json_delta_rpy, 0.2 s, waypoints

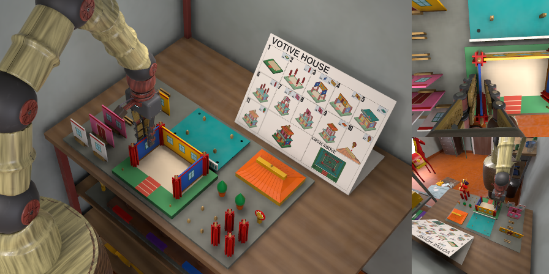R 538 110 93, -1 0 -100, -6 -100 0, 15. Base. Camera -306 -777 1461, 52 41 -75, 62 -78 0

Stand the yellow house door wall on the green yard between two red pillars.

{"arm": {"position": {"x": 0.0, "y": 0.0, "z": 0.2}, "rotation": {"roll": 0.1, "pitch": 0.0, "yaw": 0.0}, "grip": 0.13}, "base": {"forward": 0.3, "left": 0.1, "turn_left": 0.0}}
